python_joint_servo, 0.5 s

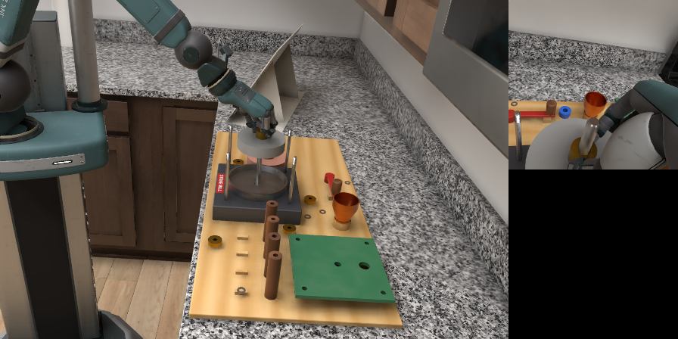R joints -69 14 118 4 39, 225 532 1111, -28 34 -90, 77 63 0, 11, tips 18 29 124, 16 64 125, 6 45 63. Torso joints 700. Base. Camera 1136 175 1556, -82 31 -49, 32 95 8
arm.servo_j([-1.210, 0.245, 2.066, 0.061, 0.678])
arm.gripper.move(0.011)
arm.move_thumb(0.018, 0.029, 0.124)
arm.move_index(0.016, 0.064, 0.125)
arm.move_middle(0.006, 0.045, 0.063)
torso.move(0.700)
base.move(0.000, 0.000, 0.000)

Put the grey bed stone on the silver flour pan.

arm.servo_j([-1.209, 0.415, 2.116, -0.161, 0.678])
arm.gripper.move(0.000)
arm.move_thumb(0.021, 0.056, 0.114)
arm.move_index(0.020, 0.039, 0.115)
